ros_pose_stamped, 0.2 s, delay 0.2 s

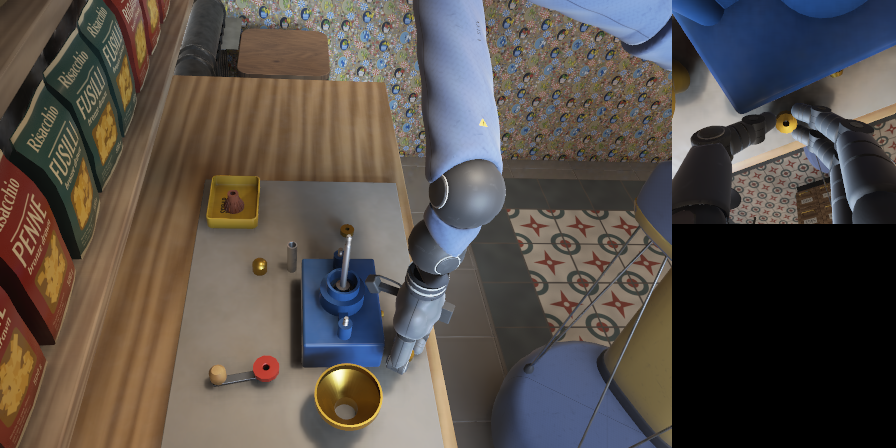R 713 -55 34, 0 0 -100, -72 -69 -1, 18, tips 0 -21 176, 15 18 178, -15 21 178. Camera 1049 344 843, -29 -63 -72, -93 36 7
pose: {position: {x: 0.7134, y: -0.0553, z: 0.0341}, orientation: {x: -0.920, y: 0.393, z: -0.001, w: 0.003}}
gripper: {position: 0.0180}
thumb: {thumb_x: 0.0000, thumb_y: -0.0209, thumb_z: 0.1764}
index: {index_x: 0.0152, index_y: 0.0184, index_z: 0.1777}
middle: {middle_x: -0.0152, middle_y: 0.0209, middle_z: 0.1777}

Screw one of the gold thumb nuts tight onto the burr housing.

pose: {position: {x: 0.7138, y: -0.0550, z: 0.0354}, orientation: {x: -0.920, y: 0.392, z: -0.001, w: 0.003}}
gripper: {position: 0.0014}
thumb: {thumb_x: 0.0000, thumb_y: -0.0109, thumb_z: 0.1724}
index: {index_x: 0.0152, index_y: 0.0124, index_z: 0.1757}
middle: {middle_x: -0.0152, middle_y: 0.0118, middle_z: 0.1756}
